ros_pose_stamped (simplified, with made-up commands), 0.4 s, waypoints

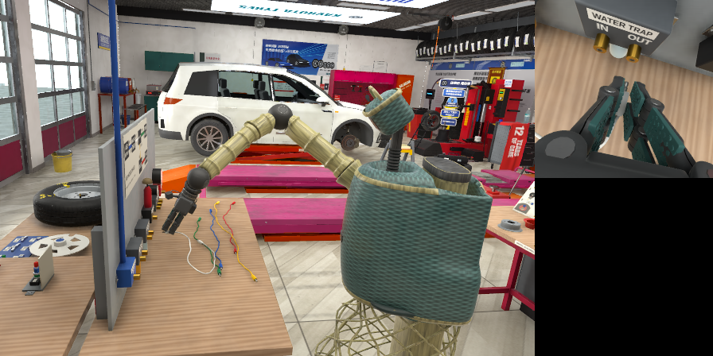R 871 11 123, 46 12 -88, 27 -96 1, 12. Base. Camera 355 1367 725, 10 -96 -26, -99 -12 6
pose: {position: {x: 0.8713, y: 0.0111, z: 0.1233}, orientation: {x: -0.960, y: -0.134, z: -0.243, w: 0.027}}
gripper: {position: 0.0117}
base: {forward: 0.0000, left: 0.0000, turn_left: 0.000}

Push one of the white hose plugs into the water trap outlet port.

pose: {position: {x: 0.8879, y: 0.0181, z: 0.1227}, orientation: {x: -0.960, y: -0.133, z: -0.245, w: 0.027}}
gripper: {position: 0.0002}
base: {forward: 0.0001, left: 0.0000, turn_left: 0.000}
